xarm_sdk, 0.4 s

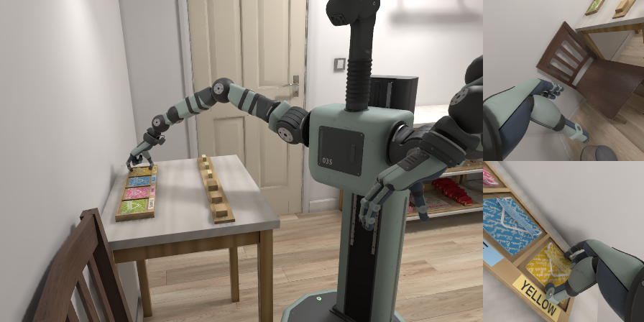R 401 -726 26, 1 3 -100, 87 -49 0, 40, tips 12 3 99, 12 75 100, 5 37 56, -9 35 50. L 436 303 203, -1 0 -100, -77 64 1, 81, tips 13 10 103, 18 -89 104, 3 -89 105, -11 -90 102. Base. Camera 960 522 476, -63 -71 -31, -74 67 -3
right.set_servo_cartesian([400.6, -726.1, 25.9, -179.9, -1.8, 60.9])
right.set_gripper_position(422)
right.move_thumb(12.3, 3.5, 99.4)
right.move_index(12.2, 74.8, 99.5)
right.move_middle(5.5, 37.5, 55.5)
right.move_ring(-8.5, 34.8, 49.7)
left.set_servo_cartesian([436.1, 303.1, 202.6, 179.7, -0.3, -129.7])
left.set_gripper_position(850)
left.move_thumb(12.6, 10.3, 103.3)
left.move_index(17.7, -89.0, 104.3)
left.move_middle(3.4, -89.5, 105.3)
left.move_ring(-10.6, -90.1, 102.1)
base.move(0.0, 0.0, 0.0)

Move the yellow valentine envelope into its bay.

right.set_servo_cartesian([399.9, -726.1, 47.3, -179.9, -1.8, 60.9])
right.set_gripper_position(474)
right.move_thumb(12.3, 1.0, 101.3)
right.move_index(12.1, 78.8, 102.5)
right.move_middle(5.5, 36.9, 60.1)
right.move_ring(-8.5, 33.7, 53.8)
left.set_servo_cartesian([436.1, 303.1, 202.6, 179.7, -0.4, -129.7])
